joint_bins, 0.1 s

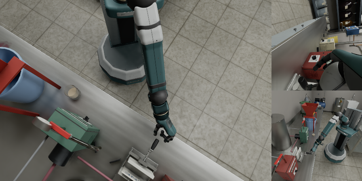R joints -3 53 84 -10 -48, 787 21 798, 41 -43 -81, 77 63 6, 21, tips 15 20 125, 21 74 126, 5 37 69. Torso joints 545. Camera 758 -92 1637, -25 6 -97, 22 98 0

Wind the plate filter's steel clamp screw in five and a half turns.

129 135 121 128 128 56 128 128 128 128 128 128 128 128 128 128
